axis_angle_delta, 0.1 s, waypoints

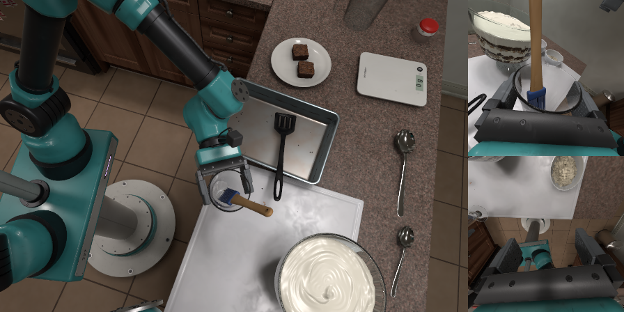R 551 -294 335, 0 0 -100, 0 -100 0, 94. L 579 -5 199, 36 -91 -19, -91 -39 16, 85. Camera 600 -145 812, -2 35 -94, 100 10 1

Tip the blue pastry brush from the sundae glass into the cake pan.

right position: 0.0 0.0 0.0
left position: 0.0 -5.0 -1.1; rotation: -0.49 -0.65 0.57 8.7; gripper: 7.5
